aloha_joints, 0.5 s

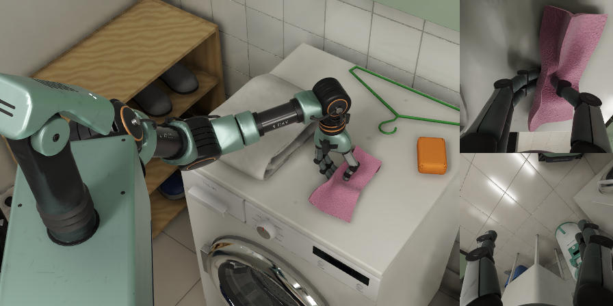R joints 26 0 86 0 -112 -90, 543 -237 54, 0 0 -100, 0 100 0, 126, tips 0 -75 146, 12 74 147, -12 74 147. L joints 23 34 71 -145 94 -50, 529 478 19, 7 -6 -100, 77 -63 9, 19, tips 0 31 146, 12 -3 148, -12 -6 148. Torso joints 773. Camera 249 -523 1219, 2 68 -74, 99 -11 -7
[0.410, 0.592, 1.231, -2.531, 1.634, -0.866, 0.15, 0.000, 0.031, 0.146, 0.012, -0.003, 0.148, -0.012, -0.006, 0.148, 0.456, -0.001, 1.501, -0.002, -1.957, -1.572, 1.00, 0.000, -0.075, 0.146, 0.012, 0.074, 0.147, -0.012, 0.074, 0.147, 0.773]

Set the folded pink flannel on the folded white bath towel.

[0.414, 0.585, 1.220, -2.542, 1.633, -0.869, 0.00, 0.000, 0.017, 0.143, 0.012, 0.006, 0.143, -0.012, 0.004, 0.143, 0.458, -0.002, 1.499, -0.004, -1.957, -1.572, 1.00, 0.000, -0.075, 0.146, 0.012, 0.074, 0.147, -0.012, 0.074, 0.147, 0.773]
